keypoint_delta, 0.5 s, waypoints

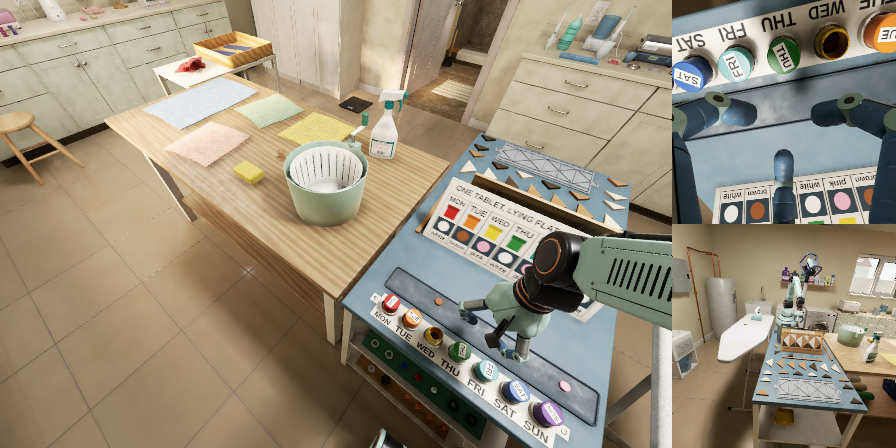R 311 542 172, -1 100 0, -17 0 99, 48, tips 0 -32 133, 27 16 133, -28 16 133. Base. Camera 665, 0 77 64, 100 0 0

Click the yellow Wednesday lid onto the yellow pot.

R636478443486500496516500506t500499501i500500500m500500500 B500500500
